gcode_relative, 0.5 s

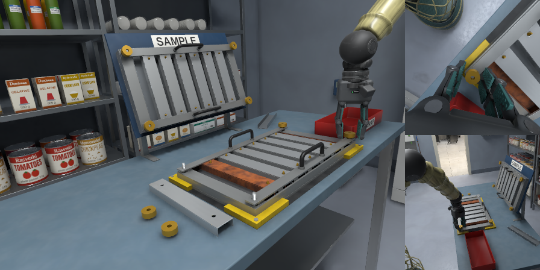R 556 -322 59, 1 0 -100, 99 11 1, 40. Base. Camera 577 499 295, 48 -83 -29, -87 -48 -8

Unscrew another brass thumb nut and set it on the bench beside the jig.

G91 G1 X0.3 Y0.0 Z-0.1 A0.4 B0.1 C-59.7 S40.0
